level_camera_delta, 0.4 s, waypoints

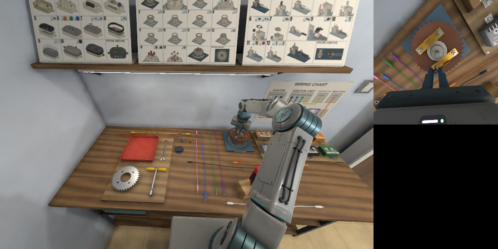R 341 640 638, 1 100 0, 79 -1 -61, 12. Base. Head 2 41. Camera 760, 0 66 75, 100 0 0

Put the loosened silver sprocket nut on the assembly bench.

R479487464500591500488 B500500500
